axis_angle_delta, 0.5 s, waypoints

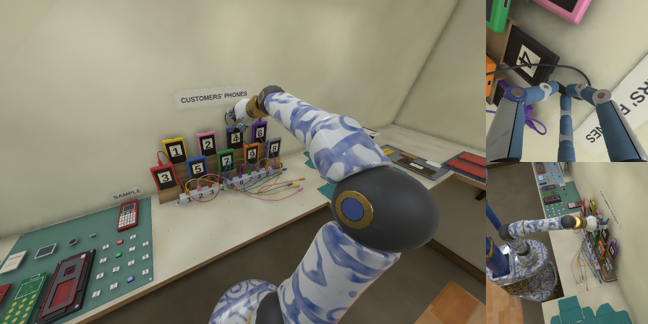R 605 -142 291, 89 3 -46, 46 0 89, 10, tips 0 -22 145, 8 2 145, -8 2 145. Base. Head -26 35. Camera 19 112 516, 74 -36 -57, -44 -90 0

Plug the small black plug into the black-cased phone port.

position: 0.8 0.0 -0.6; rotation: 0.63 -0.64 -0.45 2.9; gripper: 0.0; thumb: 0.0 1.1 -0.5; index: -1.6 -0.7 -1.1; middle: 1.7 -0.8 -1.0
base: 0.0 0.0 0.0
